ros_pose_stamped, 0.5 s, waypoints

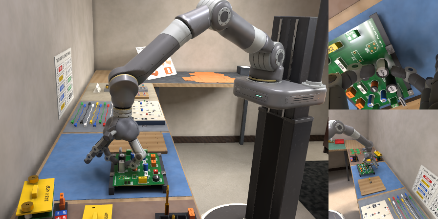R 742 98 40, 2 -3 -100, 65 -76 3, 29, tips 0 -28 158, 30 112 167, 0 25 160, -30 109 169. Base. Camera 1043 994 518, -43 -85 -29, -90 44 3
pose: {position: {x: 0.7422, y: 0.0980, z: 0.0400}, orientation: {x: 0.937, y: 0.349, z: 0.005, w: 0.017}}
gripper: {position: 0.0289}
thumb: {thumb_x: 0.0000, thumb_y: -0.0277, thumb_z: 0.1578}
index: {index_x: 0.0303, index_y: 0.1125, index_z: 0.1670}
middle: {middle_x: 0.0000, middle_y: 0.0245, middle_z: 0.1602}
ring: {ring_x: -0.0303, ring_y: 0.1088, ring_z: 0.1690}
base: {forward: 0.0000, left: 0.0000, turn_left: 0.000}

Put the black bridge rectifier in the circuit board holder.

pose: {position: {x: 0.7376, y: 0.0903, z: 0.0706}, orientation: {x: 0.938, y: 0.345, z: 0.005, w: 0.020}}
gripper: {position: 0.0221}
thumb: {thumb_x: 0.0000, thumb_y: -0.0248, thumb_z: 0.1578}
index: {index_x: 0.0303, index_y: 0.1240, index_z: 0.1578}
middle: {middle_x: 0.0000, middle_y: 0.0215, middle_z: 0.1597}
ring: {ring_x: -0.0303, ring_y: 0.1235, ring_z: 0.1579}
base: {forward: 0.0004, left: 0.0000, turn_left: 0.001}
